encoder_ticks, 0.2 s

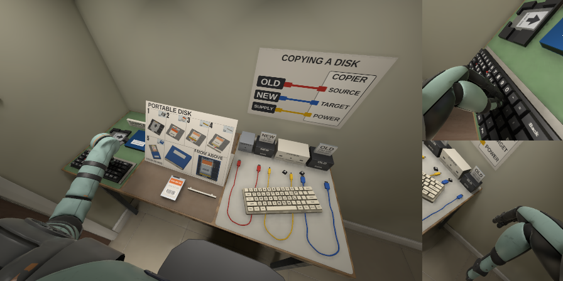R joints -18 53 46 129 103 -107 39, 299 -479 243, 0 0 -100, 100 0 0, 81, tips 13 -10 103, 18 89 104, 3 90 105. L joints 3 39 20 89 36 -108 107, 343 624 37, 0 0 -100, 0 -100 0, 0, tips 13 -36 104, 20 -43 105, 6 -43 105. Torso joints 299. Base. Head 19 43. Camera 105 26 628, 64 23 -73, 32 -95 -2
1844,2649,2577,3511,3221,828,2497,81,13,-10,103,18,89,104,3,90,105,2084,2488,2270,3057,2461,818,3261,0,13,-36,104,20,-43,105,6,-43,105,299,0,0,2048,2259,2539

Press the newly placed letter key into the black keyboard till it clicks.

1845,2649,2575,3512,3220,828,2499,81,13,-10,103,18,89,104,3,90,105,2080,2493,2260,3048,2459,837,3258,0,13,-41,102,19,-40,104,5,-40,104,299,0,0,2048,2259,2539
